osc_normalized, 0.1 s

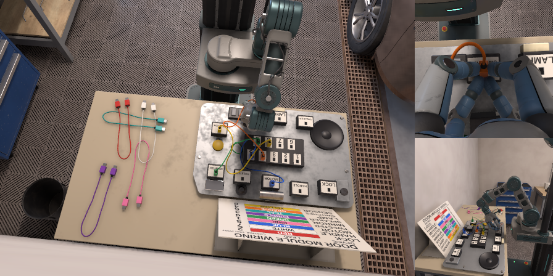R 307 144 74, -50 3 -86, 64 69 -34, 10, tips 0 -19 157, 19 0 157, 0 10 153, -9 0 153. Base. Camera 830 6 1074, -38 -3 -93, -11 99 1

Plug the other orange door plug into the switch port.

[0.008, 0.005, 0.005, 0.005, -0.069, 0.001, 1.00, 0.000, 0.000, 0.000, 0.000, 0.000, 0.000, 0.000, 0.000, 0.000, 0.000, 0.000, 0.000, 0.000, 0.000, 0.000]
